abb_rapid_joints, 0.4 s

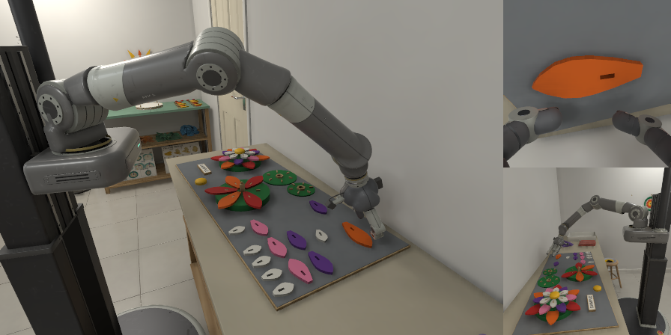R joints 29 72 31 68 -43 33 -91, 823 -102 52, 36 11 -93, 1 99 12, 53, tips 0 -39 162, 30 125 157, 0 38 165, -30 125 157. Torso joints 860. Base. Camera 362 -762 563, 15 91 -39, 98 -18 -3
MoveAbsJ [28.9,71.7,31.4,68.2,-42.6,33.1,-91.1], vmax, fine, tool0;
g_MoveTo 53.1;
Set_thumb [0.0,-38.8,161.5];
Set_index [30.3,124.6,156.9];
Set_middle [0.0,37.6,164.7];
Set_ring [-30.3,124.7,157.0];
Set_torso [859.6];
Set_base [0.0,0.0,0.0];

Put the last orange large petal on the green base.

MoveAbsJ [18.3,73.0,21.0,55.9,-38.1,53.1,-70.7], vmax, fine, tool0;
g_MoveTo 53.5;
Set_thumb [0.0,-38.9,161.0];
Set_index [30.3,124.7,156.8];
Set_middle [0.0,37.3,164.9];
Set_ring [-30.3,125.1,156.4];
